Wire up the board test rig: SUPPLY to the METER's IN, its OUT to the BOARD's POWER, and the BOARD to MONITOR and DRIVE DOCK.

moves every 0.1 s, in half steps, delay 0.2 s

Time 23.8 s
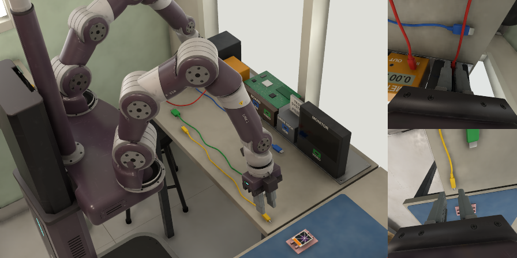C543 R526796495510598485583500555027e488679504 L487799657526595518445500583011e438692620

hold
L513498506502500496500
L508498502501500497500
R503500501 L502498499
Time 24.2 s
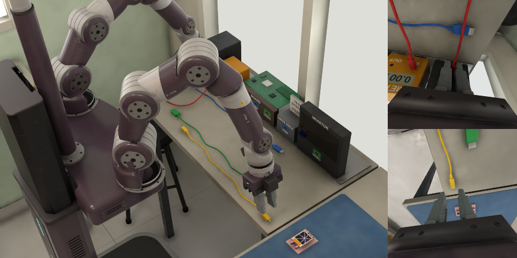C543 R526796495510598485583500555027e489679504 L487799657526595518445500583011e438692620

L497498495500502500500
hold
hold
hold
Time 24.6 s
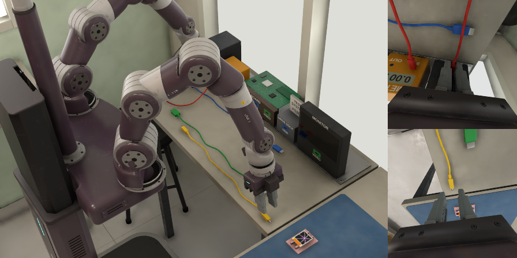C543 R527797495510598485583500555027e489679504 L487799657526595518445499583011e437691619

L497498495497500499516
hold
hold
L499498498
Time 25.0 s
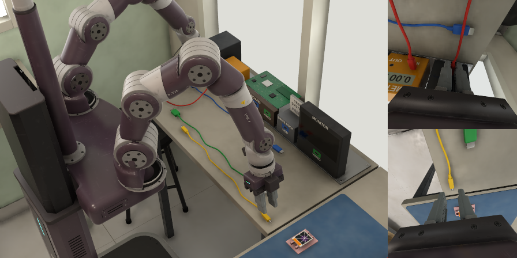C543 R527797495510598485583500555027e489679504 L487799657526595517444500583026e437691620

L494484492500498500500
L485458481500492500500
L481452467501482502500
L480472456499470503500
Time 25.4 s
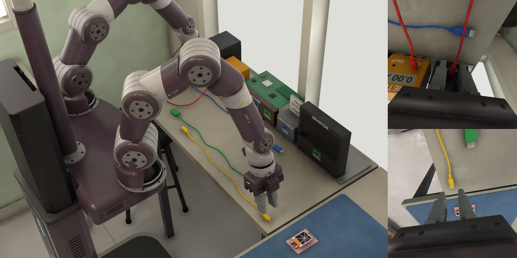C543 R527797495510598485583500555027e489679504 L486796655526595517443500582027e435687617

L483492449497464502500
L485500448497464502500
L483500446497462502500
L482500447497462502500
